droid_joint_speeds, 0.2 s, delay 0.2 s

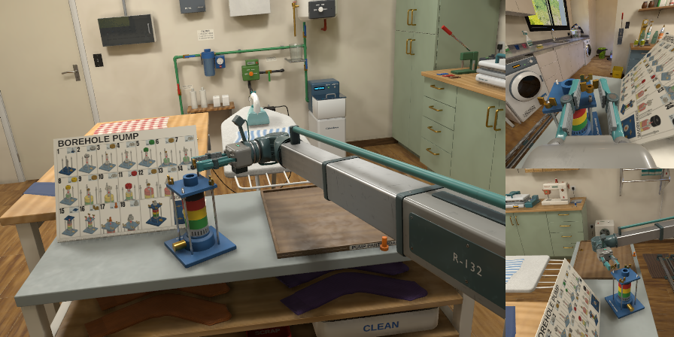R joints -14 85 230 230 90 -96 -95, 863 430 215, -34 94 0, 94 34 0, 30. Torso joints 663. Camera -205 356 581, 94 -5 -35, -9 -99 -8

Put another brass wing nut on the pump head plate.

[-0.01, -0.02, 0.001, 0.001, 0.00, 0.01, -0.02, 0.77, 0.000]
